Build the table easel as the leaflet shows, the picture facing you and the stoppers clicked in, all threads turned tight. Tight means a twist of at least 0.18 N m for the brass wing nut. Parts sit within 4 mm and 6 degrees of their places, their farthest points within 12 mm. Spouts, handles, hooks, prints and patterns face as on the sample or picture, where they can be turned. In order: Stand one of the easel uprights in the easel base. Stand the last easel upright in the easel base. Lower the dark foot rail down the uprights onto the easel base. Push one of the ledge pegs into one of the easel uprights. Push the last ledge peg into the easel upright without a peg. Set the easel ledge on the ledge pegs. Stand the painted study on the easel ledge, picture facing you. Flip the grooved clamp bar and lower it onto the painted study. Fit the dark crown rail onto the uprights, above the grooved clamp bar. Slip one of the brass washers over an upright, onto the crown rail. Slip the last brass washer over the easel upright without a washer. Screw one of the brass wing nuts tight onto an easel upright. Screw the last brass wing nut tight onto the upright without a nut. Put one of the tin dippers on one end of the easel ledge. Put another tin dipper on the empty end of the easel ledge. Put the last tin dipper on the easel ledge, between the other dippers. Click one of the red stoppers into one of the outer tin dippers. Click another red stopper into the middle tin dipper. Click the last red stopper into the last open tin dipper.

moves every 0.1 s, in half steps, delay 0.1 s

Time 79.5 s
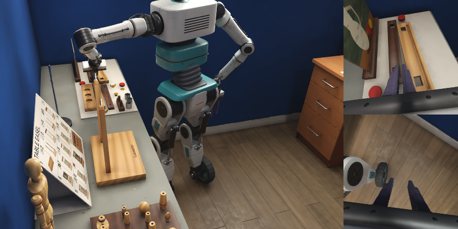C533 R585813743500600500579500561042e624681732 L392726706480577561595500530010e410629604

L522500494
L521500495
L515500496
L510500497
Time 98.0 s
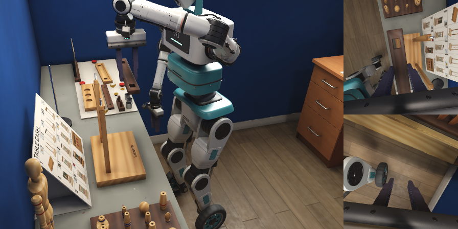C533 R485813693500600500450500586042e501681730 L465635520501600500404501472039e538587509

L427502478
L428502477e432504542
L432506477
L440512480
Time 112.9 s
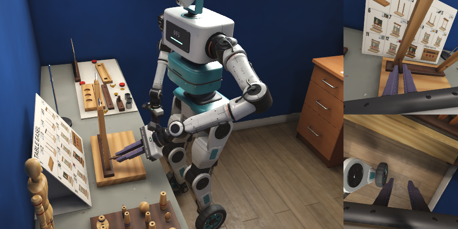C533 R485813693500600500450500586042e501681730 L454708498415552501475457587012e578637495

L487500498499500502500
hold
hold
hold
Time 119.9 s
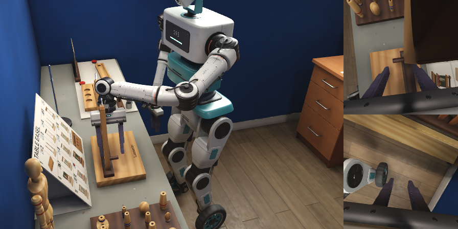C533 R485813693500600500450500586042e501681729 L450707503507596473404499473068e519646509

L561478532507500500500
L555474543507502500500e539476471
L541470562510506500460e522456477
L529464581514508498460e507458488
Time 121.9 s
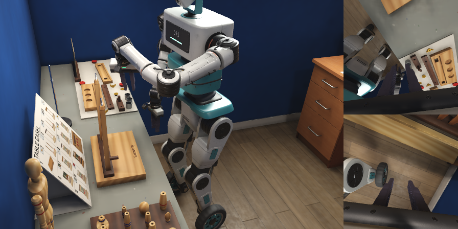C533 R485813693500600500450500586042e501681730 L457689602507594534400505507027e502641525

L455556581519510501500
L456558580520510500500
L457556575519508501500
L461550566518508503500
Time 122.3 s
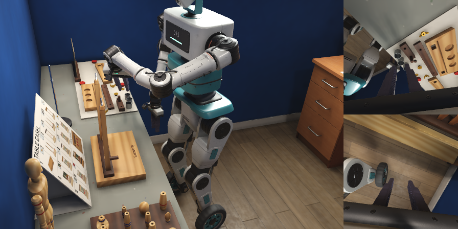C533 R485813693500600500450500586042e501681730 L447700621511588547401503516027e496649539

L470540550513506502500
L479526532509504502500
L488514516
hold
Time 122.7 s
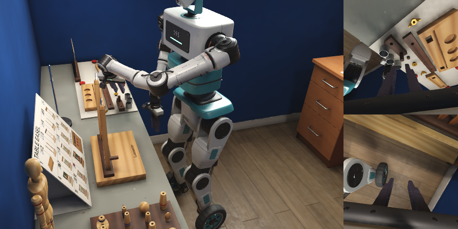C533 R485813693500600500450500586042e501681730 L441709633513582555402501521027e493654552

hold
hold
L500500500
L500500500502500501500
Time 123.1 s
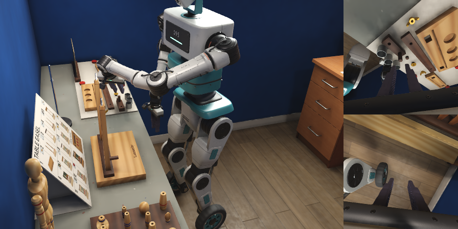C533 R485813693500600500450500586042e501681730 L440710633512582556402500521027e493655552

L498504499
L498512499
L497522500
L497532500
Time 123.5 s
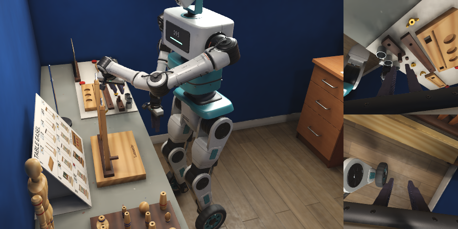C533 R485813693500600500450500586042e501681730 L440711633512582556402500521027e493656552

L498536499
L501534498
L500524500
L498514499
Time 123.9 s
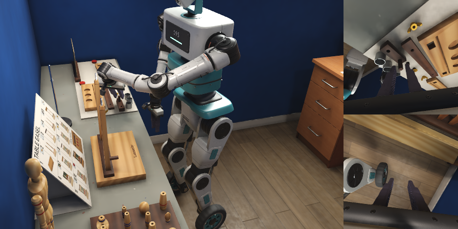C533 R485813693500600500450500586042e501681730 L440718633512582556402500521027e494658554

L498508499
hold
hold
L500500500500500500473
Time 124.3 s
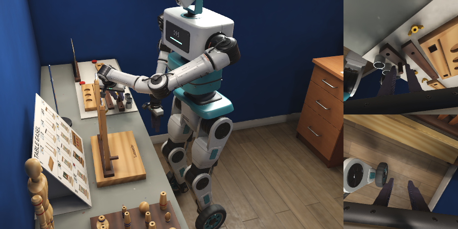C533 R485813693500600500450500586042e501681730 L439720633512582556402500521027e494659554

hold
hold
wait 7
L500498500
L500496500
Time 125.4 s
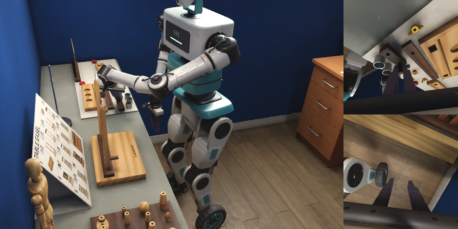C533 R485813693500600500450500586042e501681730 L439720633512582556402500521012e494659555

L500492500
L500484500
L500476500
L501468498499500502500
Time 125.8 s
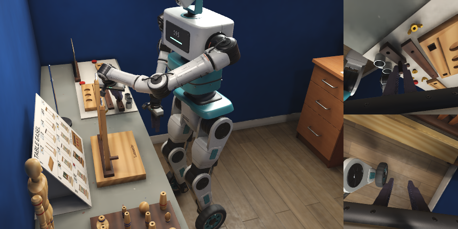C533 R485813693500600500450500586042e501681730 L440718633512582556402499521012e494658554

L502464494498502503500
L503468482492506504500
L504478471487510508500
L505490459482516511500
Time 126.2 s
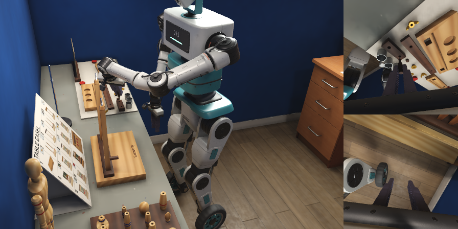C533 R485813693500600500450500586042e501681730 L440711631511584553403498523012e493655551

L506498448476520512500
L508504446475520514500
L506506445474520515500
L506504445474520515500
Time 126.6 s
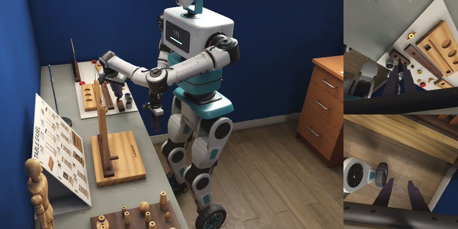C533 R485813693500600500450500586042e501681730 L441710621508592537407493537012e493649546

L506504445475520514500
L504504444475520514500
L504502444474520515500
L504502444472520514500
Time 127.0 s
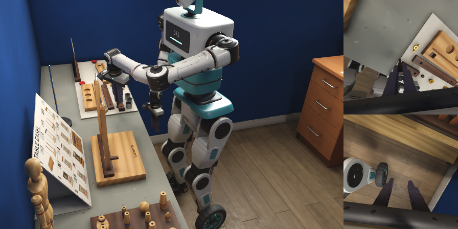C533 R485813693500600500450500586042e501681730 L443711608501598518415492552012e493644541

L503502445472520514500
L503502445474520515500
L505500446475522514500
L503500445475520514500
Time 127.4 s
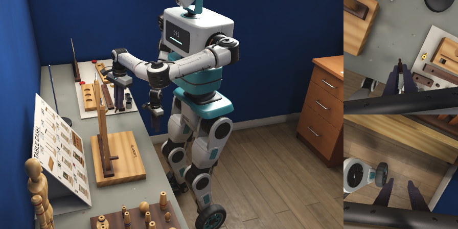C533 R485813693500600500450500586042e501681730 L444712596491600498425494566012e494638537

L503500445474520515500
L503498445474520515500
L502498447474520515500
L502500447474520515500e511488478
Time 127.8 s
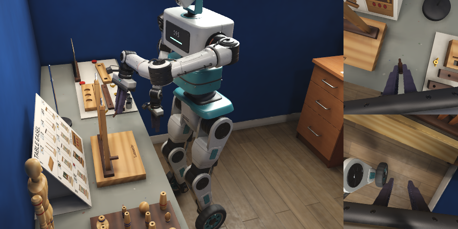C533 R485813693500600500450500586042e501681730 L444711584477595481437501578012e496634532

L504498448475520514500e510492483
L504498448475518514500
L502498447474520515500
L502500447474520515500
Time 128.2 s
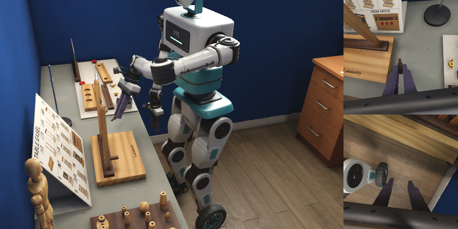C533 R485813693500600500450500586042e501681729 L445711572463587467449510586012e498631528

L502500450474520515500
L502500450474520515500
L502498450474520515500
L502500450474520515500
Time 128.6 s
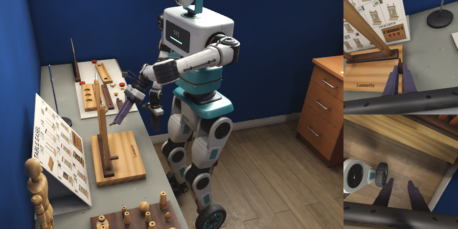C533 R485813693500600500450500586042e501681729 L446711561447574458462523589012e501628524

L503500452475518514500
L502498457478516513500
L500498463481514513500
L502500474486512509500
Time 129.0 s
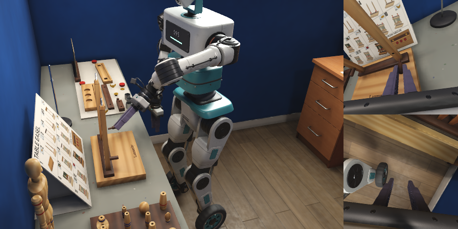C533 R485813693500600500450500586042e501681729 L446711550433558454471536589012e503627521

L502500484492506504500
L500500493496502502500
hold
hold
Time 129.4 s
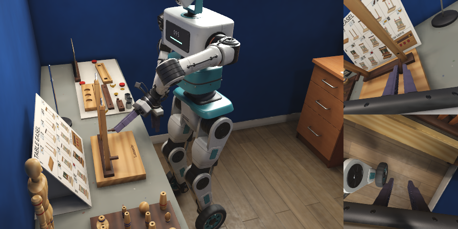C533 R485813693500600500450500586042e501681729 L446711546428552454475542587012e504627520

hold
L499498502
L497494500500500497500
L494492498
L491492498
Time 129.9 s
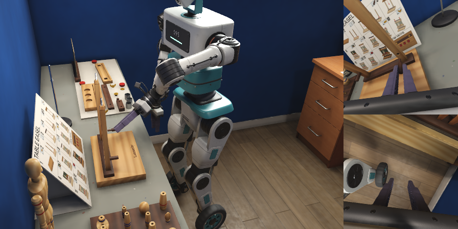C533 R485813693500600500450500586042e501681729 L446710546428552454475542587012e504627520

L487494498500502500500
L484494495
L482496494
L481498496
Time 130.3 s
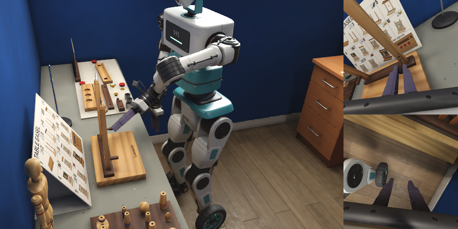C533 R485813693500600500450500586042e501681729 L443709545428552455476542587012e504625520

L482500497
L481500496500500500500
L479500495
L484502495
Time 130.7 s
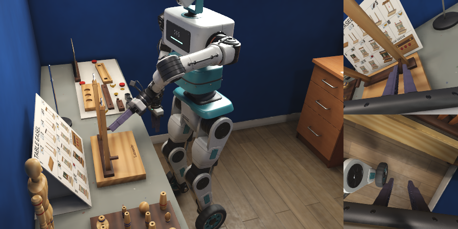C533 R485813693500600500450500586042e501681729 L441708545428553454476542587012e504624520

hold
hold
hold
L496500499500500500500
hold
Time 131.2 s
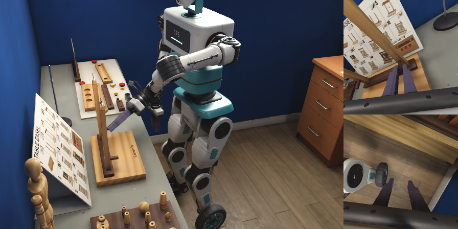C533 R485813693500600500450500586042e501681729 L440708544428553454476542587012e504624520

L497500500500500500514
hold
hold
L500500500
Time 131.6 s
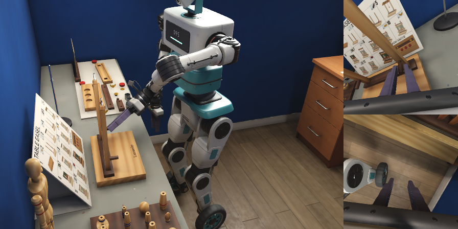C533 R485813693500600500450500586042e501681729 L439708544429553454475542587027e504624520

hold
L509498502
L518496506
L531488508500498500500
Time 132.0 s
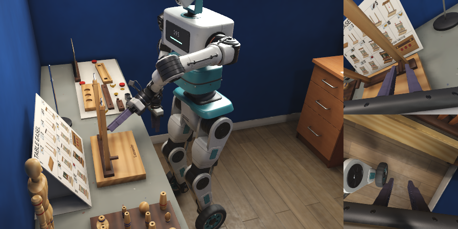C533 R485813693500600500450500586042e501681729 L441708545428553454476542587026e504624520

L540480510503496500500
L537466510504488501500
L527450507508480503540
L510436503510474503540
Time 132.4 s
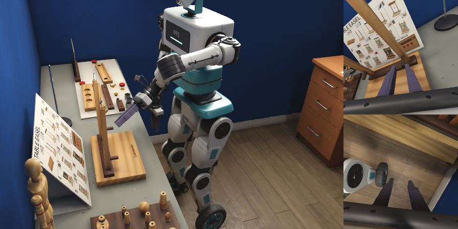C533 R485813693500600500450500586042e501681729 L449702547431554451470540587026e505622519

L498428499513468502540
L494426498513464502540e494462515
L494426498512464504540e492442521
L493424500514466505530e496426529
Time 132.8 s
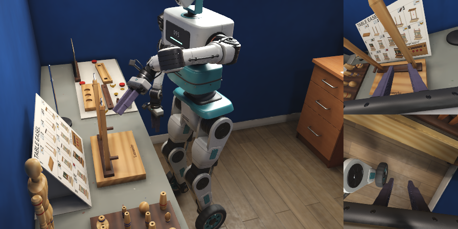C533 R485813693500600500450500586042e501681729 L449686547443558441448531580052e504615521

L493424500514466505500e501420533
L493424500515464503500e506420536
L492426501515464503500e508426536
L485436504513466502500e502454531
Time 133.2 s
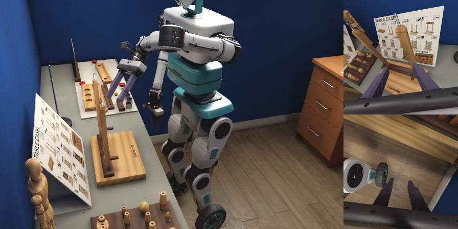C533 R485813693500600500450500586042e501681729 L447669547458563434427520566071e504598528

L476452505513466502500e495470534
L468480506515466503500e485482544
L463506510514466505500
L470534507512466504500
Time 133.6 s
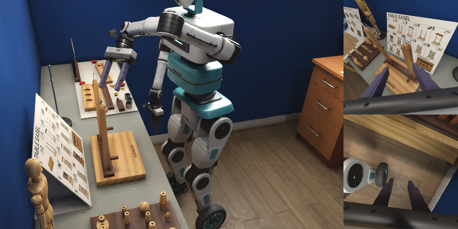C533 R485813693500600500450500586042e501681729 L441661548474569433412512546071e503590536

L479558505512466504500
L485572504514466505500
L491578506514468505500
L494582505514468505500
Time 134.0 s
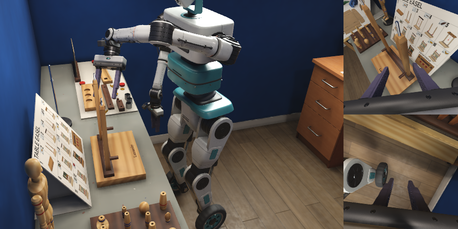C533 R485813693500600500450500586042e501681730 L437672549489575435403507524071e495600542

L495582504514466505500
L494580505515466503500
L494580505515466503500
L494578505514468505500
